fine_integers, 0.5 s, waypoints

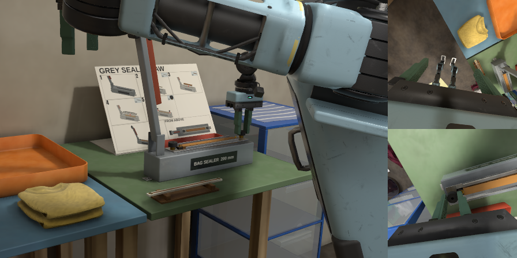R 209 -591 103, 2 1 -100, 74 67 2, 25. L 496 20 380, 0 0 -100, 0 -100 0, 110. Base. Camera 177 868 441, 12 -97 -23, -99 -13 4
20906,-59076,10267,12635,28663,278,2469,49613,2026,37953,-31412,0,7,11000,0,0,0

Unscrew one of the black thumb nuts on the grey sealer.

20878,-59123,10280,6635,30578,214,1875,49550,2016,37974,-31409,1,-3,11000,-1,4,0
